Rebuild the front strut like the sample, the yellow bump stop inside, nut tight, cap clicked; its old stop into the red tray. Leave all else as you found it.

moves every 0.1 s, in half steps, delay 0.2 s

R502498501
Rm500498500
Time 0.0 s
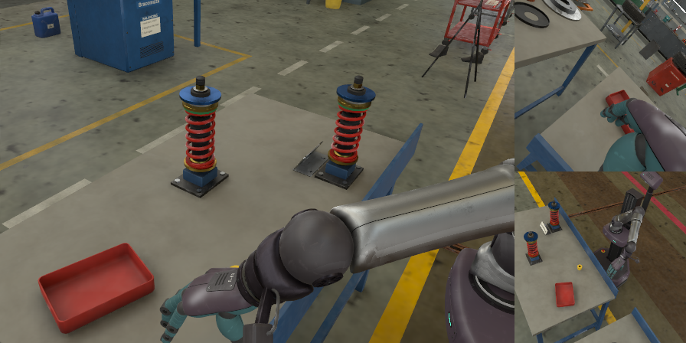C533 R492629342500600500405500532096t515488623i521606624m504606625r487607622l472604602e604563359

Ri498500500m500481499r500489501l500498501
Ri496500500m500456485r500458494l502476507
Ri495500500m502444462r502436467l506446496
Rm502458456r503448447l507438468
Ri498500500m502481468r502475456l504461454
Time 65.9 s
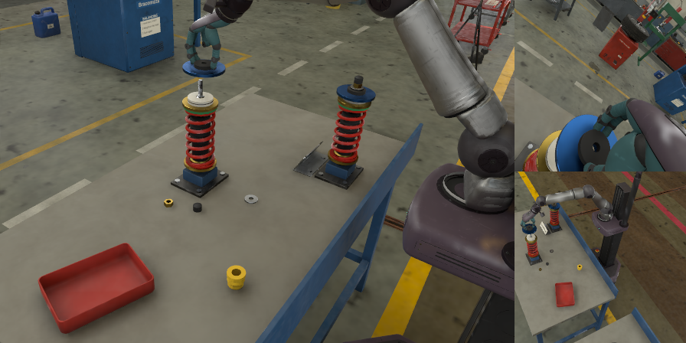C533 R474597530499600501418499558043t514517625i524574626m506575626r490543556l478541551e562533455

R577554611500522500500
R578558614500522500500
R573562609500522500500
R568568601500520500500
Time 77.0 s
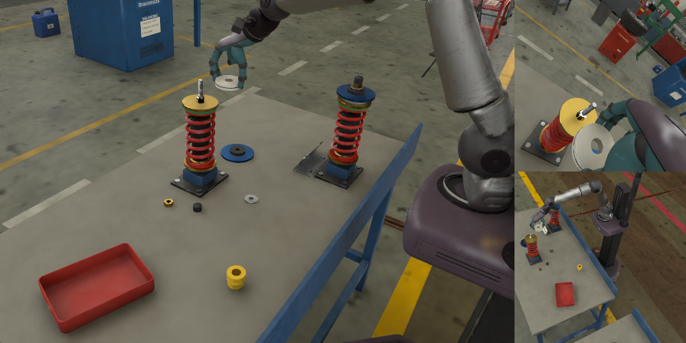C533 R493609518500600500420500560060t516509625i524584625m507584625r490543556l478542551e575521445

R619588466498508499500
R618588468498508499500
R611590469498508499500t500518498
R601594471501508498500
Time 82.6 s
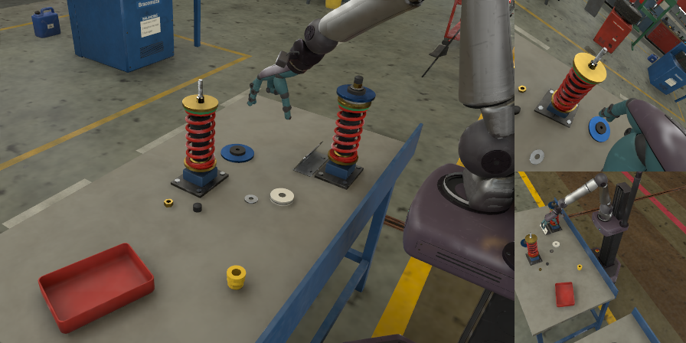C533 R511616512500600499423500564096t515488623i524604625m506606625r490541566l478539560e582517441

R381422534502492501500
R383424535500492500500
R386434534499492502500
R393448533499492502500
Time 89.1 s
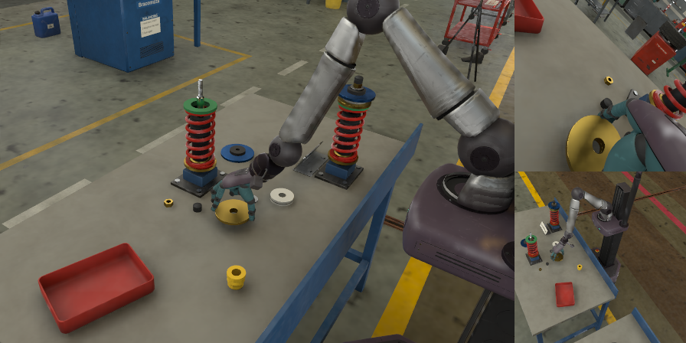C533 R497682478500600500408500539088t515497624i524600626m506600625r490543556l478542551e559549476

Rt500504500i500499500m500498500
Rt500498500i500501500m500502500
Rt500496500i500501500m500503500
R502500501t500492499i500501500m500505500r500500501l500500501
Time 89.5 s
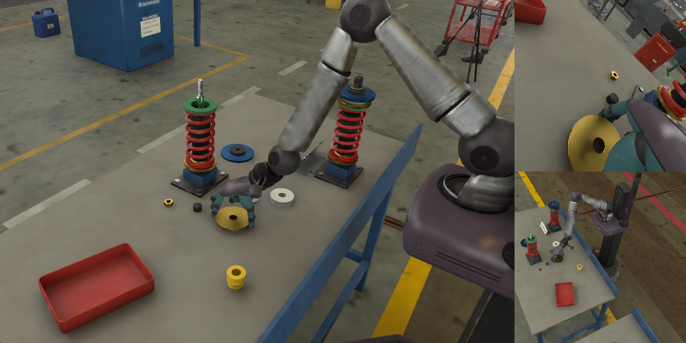C533 R497685478500600500408500539091t515495624i524601626m506601625r490543556l478542551e558552478

Rt500493499i500502499m500505500r500500503l501498503
Ri500503499r500499503l501497504
Rt501499500m500501500r500498506l500499503
Ri500504499r500499504l500499502
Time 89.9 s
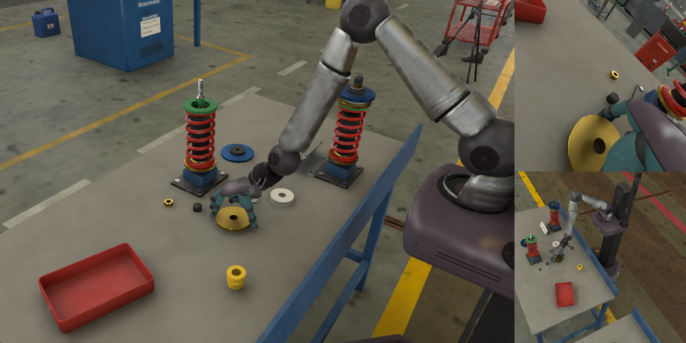C533 R497685478500600500408500539096t515487623i524602626m506606625r490542559l478540553e558552478

Rr500500504l500500502
Rr500500502
Rr500500502l501500502
Rr500500502
Rl501500502
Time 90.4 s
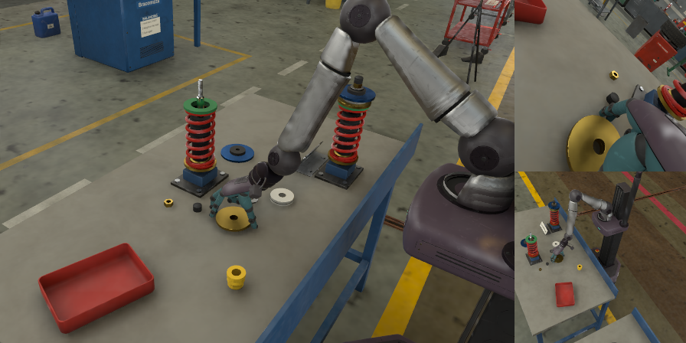C533 R497685478500600500408500539096t515487623i524606624m506606625r490541564l478540557e558552478

hold
R502496501r500499501l500500502
R502486501
R502470501
R503446499
R503418499
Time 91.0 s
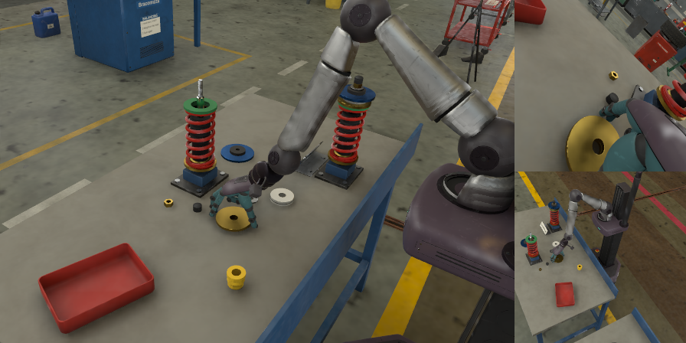C533 R497683478500600500408500539096t515487623i524606624m506606625r490540566l478539559e558550477

R503390499
R503368499
R502354501
R503348499
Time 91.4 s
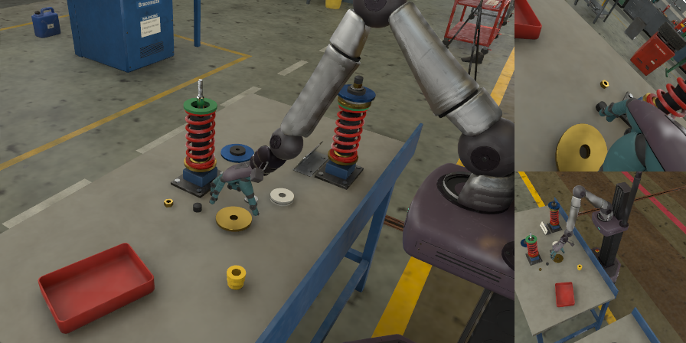C533 R497669478500600500408500539096t515487623i524606624m506606625r490540566l478540560e564538469

R503346499
R502348501
R497352507
R490358519500502500500
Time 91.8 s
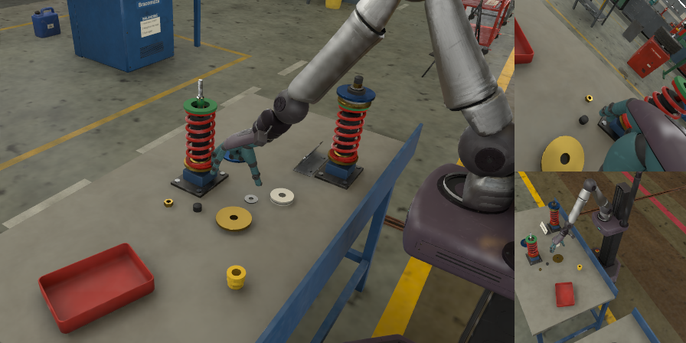C533 R497645478500600500408500539096t515487623i524606624m506606625r490540566l478540560e574523451

R479370539500504500500
R468384560500508500500
R456398583500510500500
R447410599500512500500e466518498
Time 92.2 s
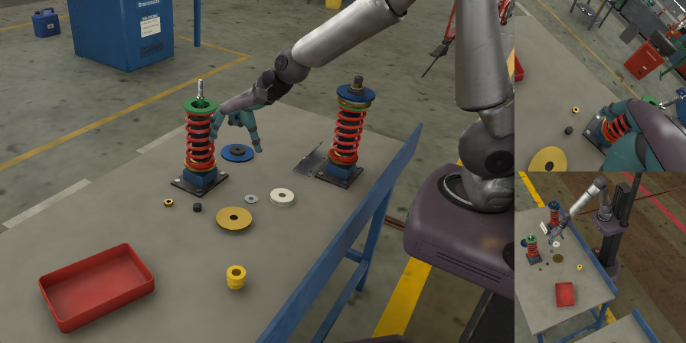C533 R494624483500600500408500540096t515487623i524606624m506606625r490540566l478540560e579517438

R443416608500512500500e451528512
R440418611500512500500
R439418613502514501500
R439422613502514501500
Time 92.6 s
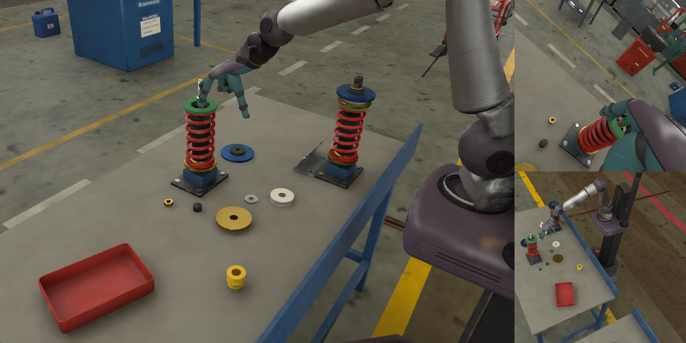C533 R485611499500600499411500546096t515487623i524606624m506606625r490540566l478540560e573521439

R443434608502512501500
R448452597500512500500
R457488580
R468526560499508502500
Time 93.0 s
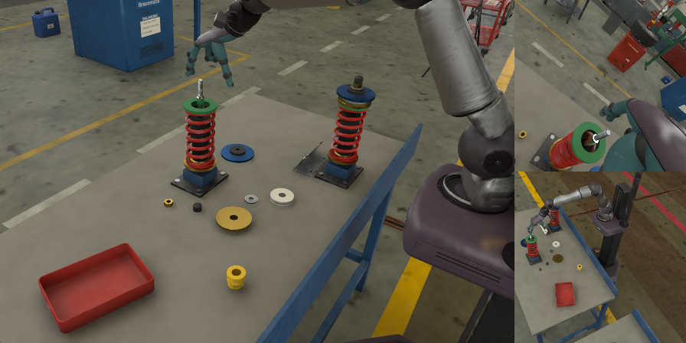C533 R475600516500600500415500552096t515487623i524606624m506606625r490540566l478540560e564528446

R481572540
R491602522
R498616510
R501610503
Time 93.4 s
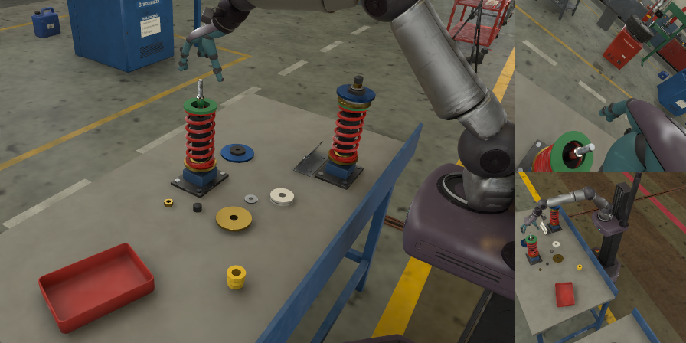C533 R471607524500600499416500555096t515487623i524606624m506606625r490540566l478540560e558535452

R503590499
R503566499
R504540500
R504522502
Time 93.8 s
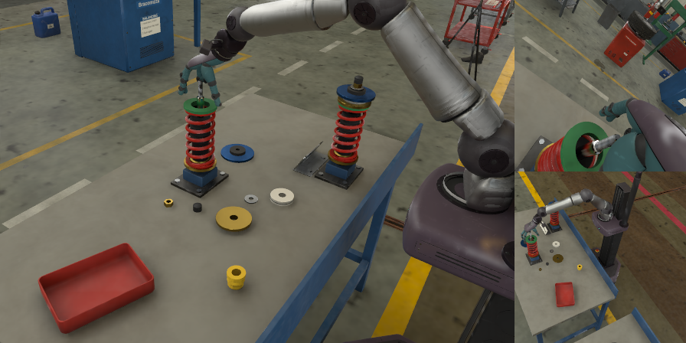C533 R470623524500600499417500555096t515487623i524606624m506606625r490540566l478540560e555539454

hold
hold
hold
Rt500508501i500489501m500492500
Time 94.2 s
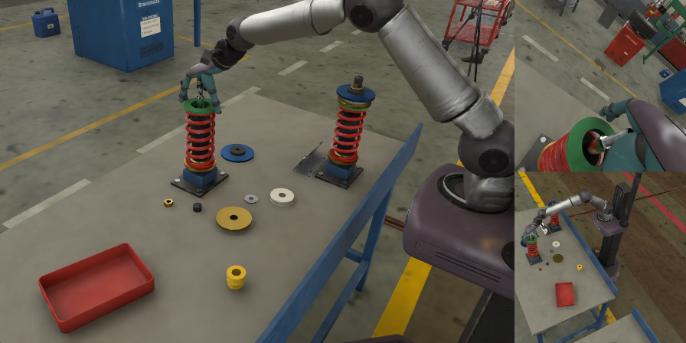C533 R471626524500600500417500555096t515487623i524606624m506606625r490540566l478540560e554540455

Rt500512501i500485501m500488500
Rt500513501i500486500m500488500
Ri500498500m500488500
Rt500502502i499499501m500501500
Rt500508503i499495501m500499500r500500497l501500498
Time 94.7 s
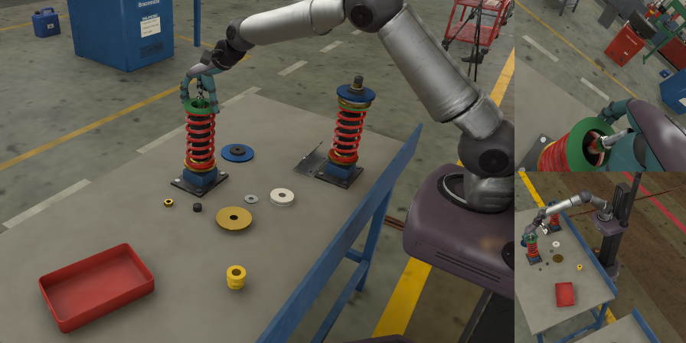C533 R471626524500600500417500555086t515494623i524594625m506595625r490540566l478540560e554540455

Rt500512502i499491501m500496500
Ri499492501r500500497l501500497
Rt501513502i499491501m500494500r500500497
Rm500494500l501500498
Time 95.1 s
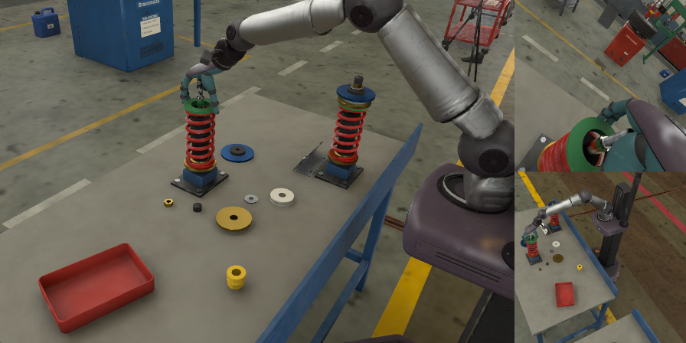C533 R471626524500600500417500555084t515496625i524594625m506595625r490540563l479540557e554540455

Rr500500497l501500498
Rr500500497l500500498
hold
Rr500501497l500500498
hold
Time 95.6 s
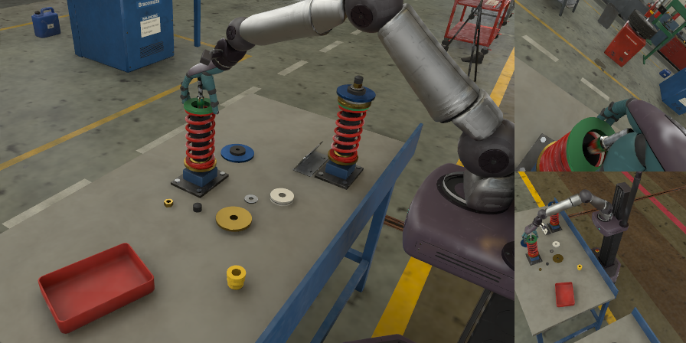C533 R471626524500600500417500555083t515496625i524594626m506595625r490540559l479540554e554540455

Rl500501498
hold
Rr500501499
hold
R504496502r500501499l500501499
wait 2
R503492499r499502499
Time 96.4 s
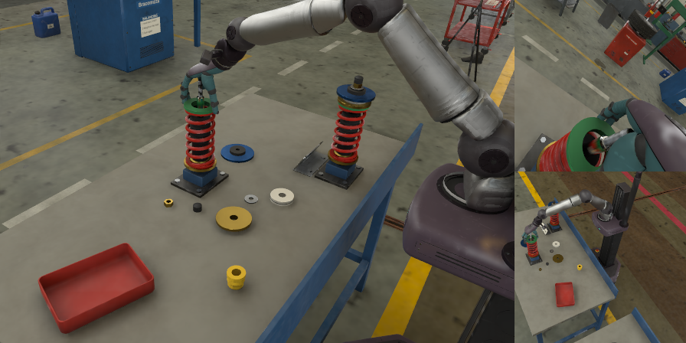C533 R471626524500600500417500555083t515496625i524594626m506595625r490542556l478541551e554540455

R503482499
R503464499
R504446500e504490486
R504426502
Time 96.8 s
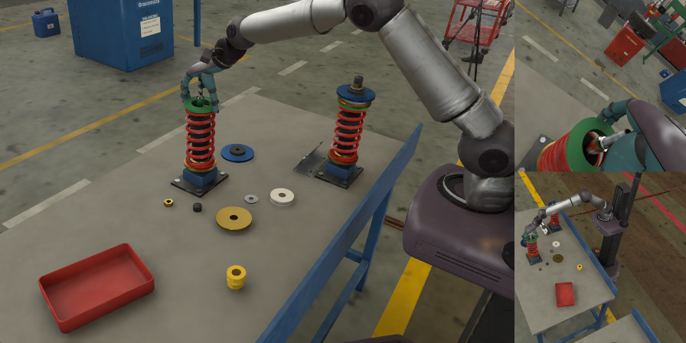C533 R471624524500600500417500555083t515496625i524594626m506595625r490543556l478542551e555539455

R502410501
R502398496
R502396490500498500500
R498410475500496500500
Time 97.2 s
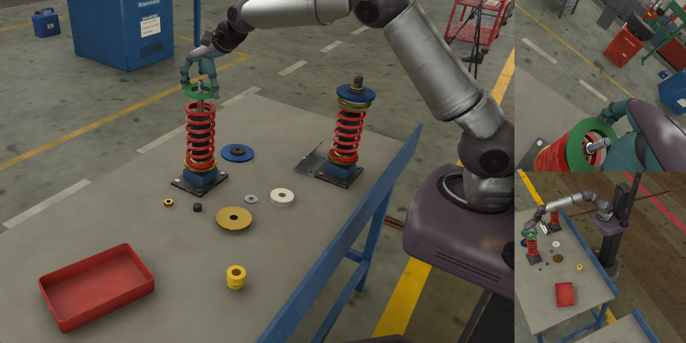C533 R471612524500600500417500555083t515496625i524594626m506595625r490543556l478542551e557536452

R493432456500492500500
R485470428500488500500
R480502404500482500500
R475530385500480500500
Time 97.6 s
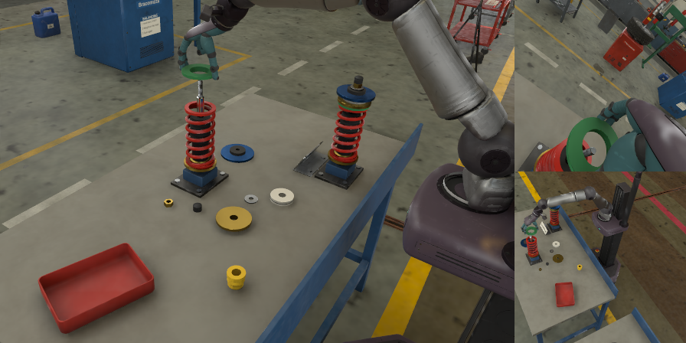C533 R469600519500600500415500552083t515496625i524594626m506595625r490543556l478542551e560532449

R474546373500478500500
R471554368500478500500
R472558366500476500500e494498452
R471560368500476500500e491502455
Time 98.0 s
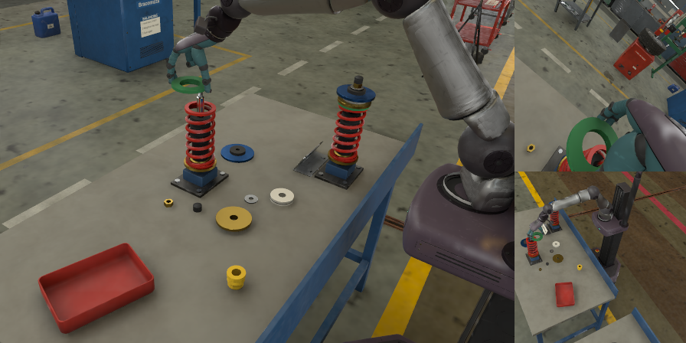C533 R465606500500600500409500542083t515496625i524594626m506595625r490543556l478542551e561530442

R474564373500478500500e487508460
R476574388500480500500
R481586407500484500500
R489604434500488500500
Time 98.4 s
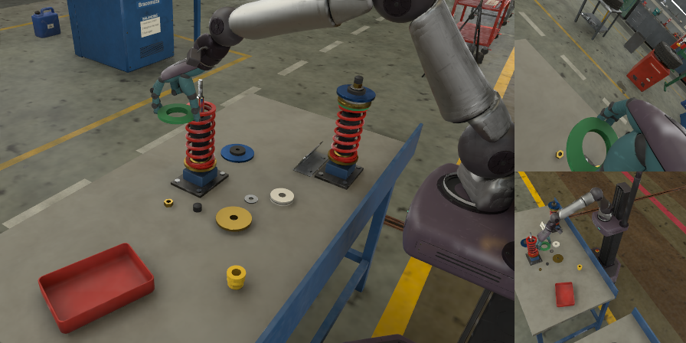C533 R460616480500600500405500531083t515496625i524594626m506595625r490543556l478542551e559531435

R495620456
R499634478
R501642492
R503646499t500512501
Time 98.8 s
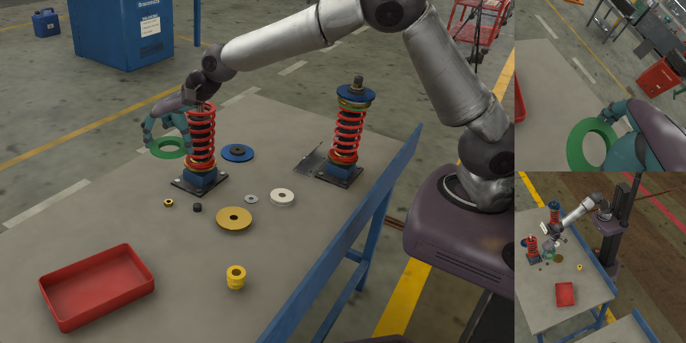C533 R458634471500600500403500526083t515496625i524594626m506595625r490543556l478542551e554536435

R504648502499500502500
R502648501
R503646499
R502638501
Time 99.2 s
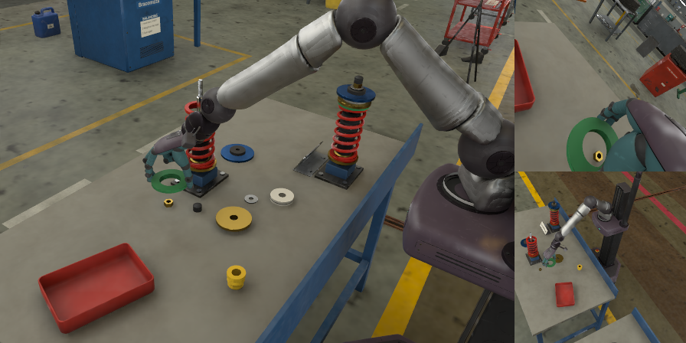C533 R458657471500600500403500526083t515496625i524594626m506595625r490543556l478542551e546546443

R504624500
R504600502
R503574499
R502548501
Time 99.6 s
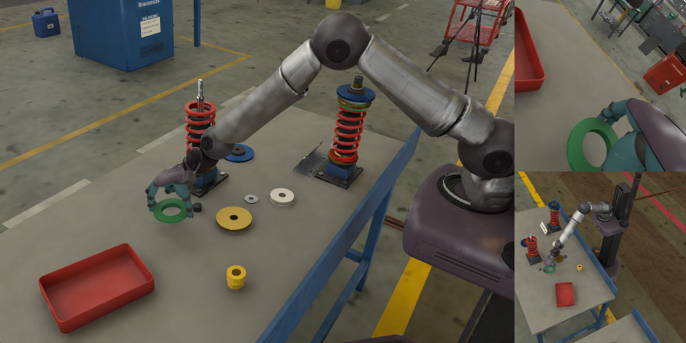C533 R458678471500600500403500526083t515496625i524594626m506595625r490543556l478542551e540559450

R502526501t501509501i499493500m500496500
Rt500503500i500498500m500499500
Rt500499500i500501500m500501500
Rt500497500i500504500m500504500
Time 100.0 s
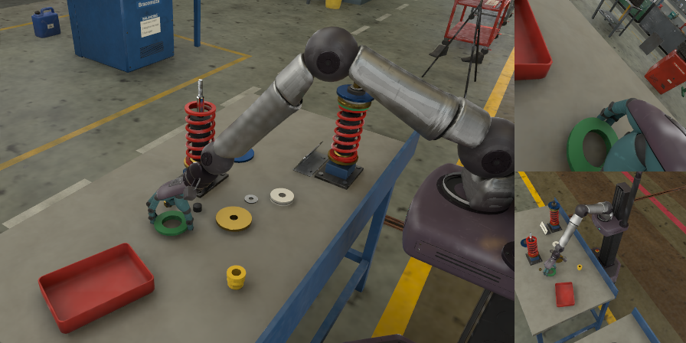C533 R458685471500600500403500526084t515495624i524594625m506594625r490543556l478542551e539564452

Rt500496500i500505501m500506500
Rt500494499i500506500m500509500r500498504l501498502
Rt500498499i500506499l501497503
Rr500498507l500499504
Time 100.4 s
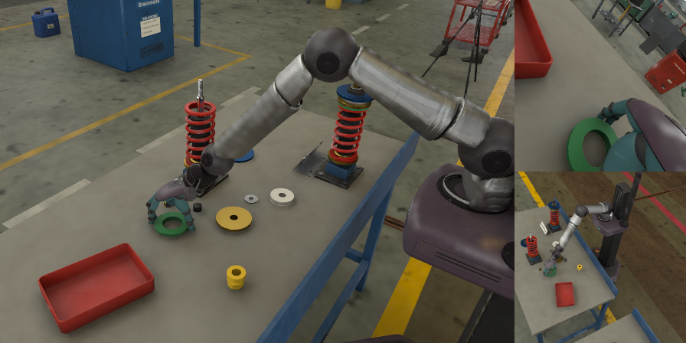C533 R458685471500600500403500526095t515491624i524600626m506601626r490543556l478541551e539564453

Rm500501500r500500504l500499503
Rr500500503
Rt500499500r500500502l501500502
Rr500500502l501500502
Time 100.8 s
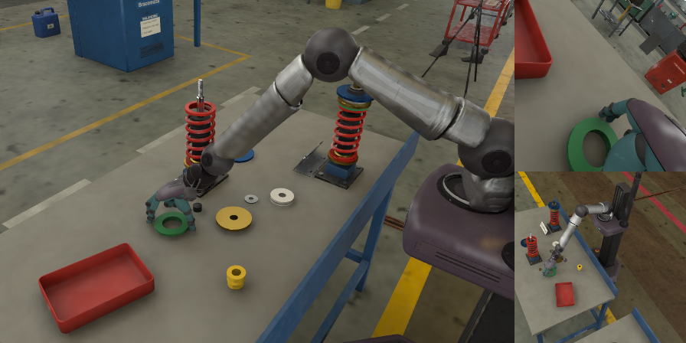C533 R458685471500600500403500526096t515489623i524604625m506605626r490541563l478539556e539564453

Rr500500502
Rr500500502l500500502
hold
Rr500499501l500500502
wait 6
R502488501t500499500i500502500m500502500
R502476501
R503450499
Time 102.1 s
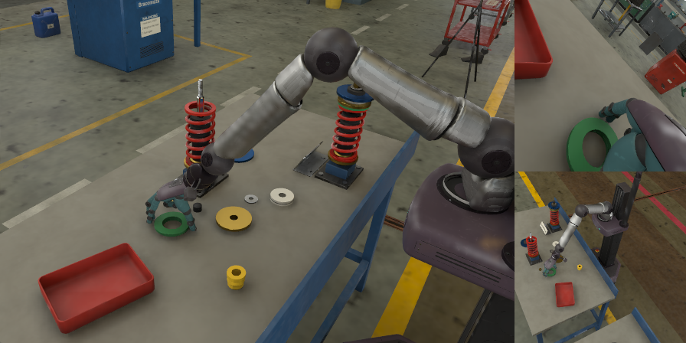C533 R458684471500600500403500526096t515489623i524605625m506605626r490540566l478539560e539563453

R504426500
R503396499
R504374502
R505362504498502499500e538420442
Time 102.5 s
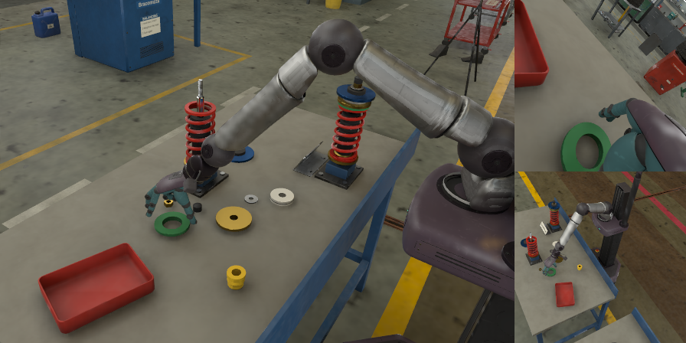C533 R458675471500600500403500526096t515488623i524604625m506607626r490540566l478539560e541556450

R505356513498504499500
R509360525495512502500
R512366544492518503500
R519376567488528503500
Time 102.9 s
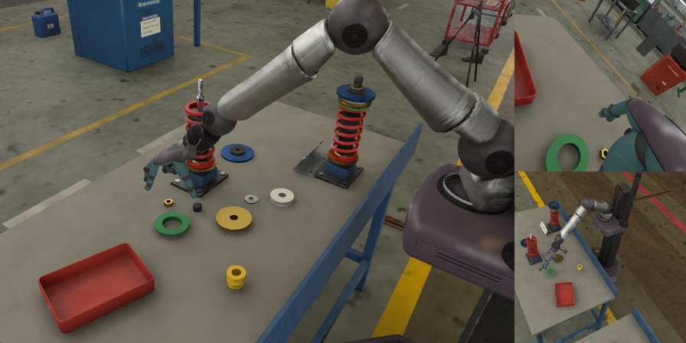C533 R458653472499600499404500528096t515488623i524604625m506607626r490540566l478539560e548544441

R525384585484534506500
R528388597482540507500
R530390602481544509500
R531392605483544510500
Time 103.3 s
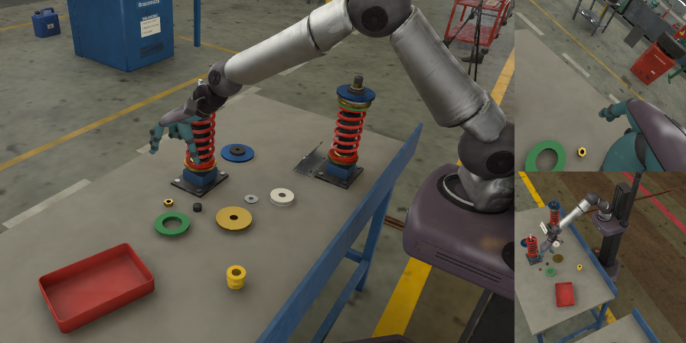C533 R461635483496600492410500543096t515488623i524604625m506607626r490540566l478539560e554536440

R531394605482546512500
R533394607484546513500
R533394607483546514500
R531394605485544515500
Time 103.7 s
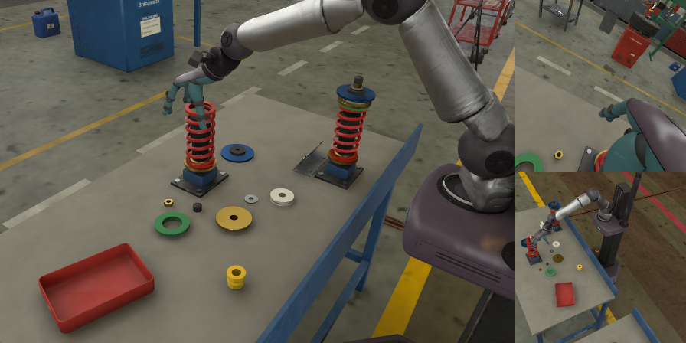C533 R465618499487598484423500564096t515488623i524604625m506607626r490540566l478539560e559532442

R533400601487544516500
R530420593489540515500e504500510
R526448581492534514500e497506512
R521496563493526510500
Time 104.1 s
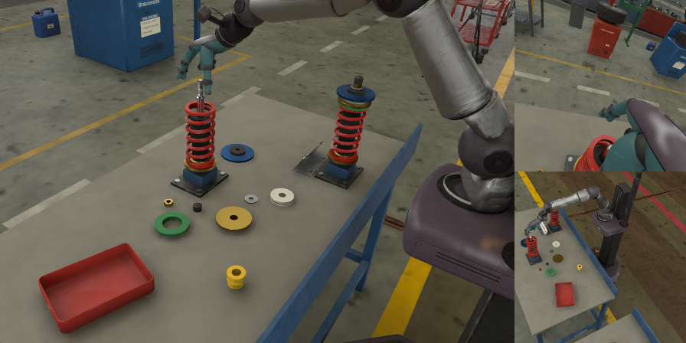C533 R469602515474595481441500581096t515488623i524604625m506607626r490540566l478539560e562530444

R516542544494520508500
R511586526
R506614511
R503622503
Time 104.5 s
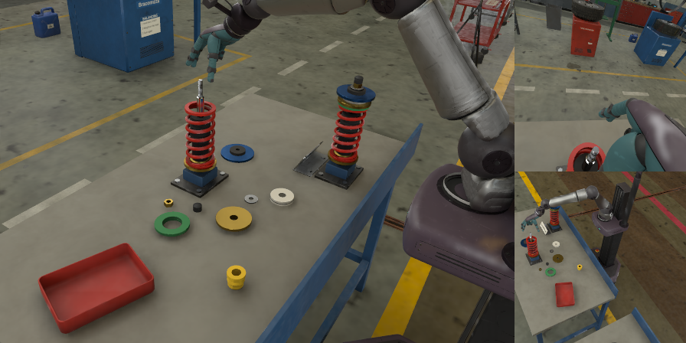C533 R471605524467593482451500587096t515488623i524604625m506607626r490540566l478539560e560532447

R504616502
R504594500
R504568500
R503542499
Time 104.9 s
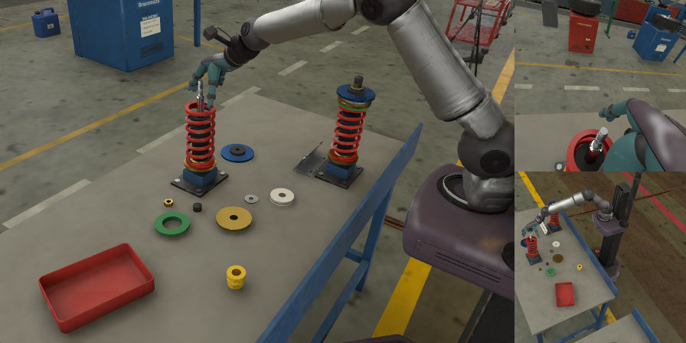C533 R471624524467593482452500588096t515488623i524604625m506607626r490540566l478539560e557536452

R503522499
R502510501
hold
R502500501
